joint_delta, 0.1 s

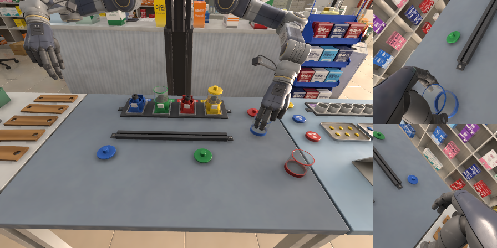R joints 97 80 -77 107 91 -69 -12, 415 -387 202, 0 0 -100, 94 33 0, 66, tips 15 6 124, 24 87 125, 6 87 125, -10 40 66, -22 39 60. L joints 75 73 -97 91 83 -48 -18, 505 310 65, 0 0 -100, -86 52 0, 50, tips 15 -14 124, 24 -79 125, 6 -80 125, -10 -41 57, -21 -40 52. Torso joints 567. Base. Camera 982 36 445, -77 1 -64, 0 100 2

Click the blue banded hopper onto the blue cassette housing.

R499501502499501499501501t500500500i500500500m500500500r500500500l500500499 L487530501583451490621485t502477496i499513498m500512497r500500499l500500500 B500500500
